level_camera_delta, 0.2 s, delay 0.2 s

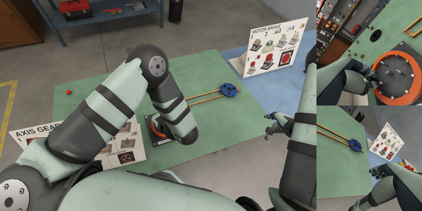R 446 544 211, -1 100 0, 37 0 93, 81, tips 13 -10 103, 18 89 104, 3 90 105, -11 90 102. L 10 631 255, 0 100 0, 54 0 -84, 3, tips 12 -30 104, 20 -46 106, 6 -47 105, -8 -36 47. Base. Head 12 60. Camera 717, 0 87 50, 100 0 0

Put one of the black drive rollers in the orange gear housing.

R500500500t500500500i500500500r500500500 L500507500500500500497t500492497i498504498m500504498r500500500 B500500500 E500500
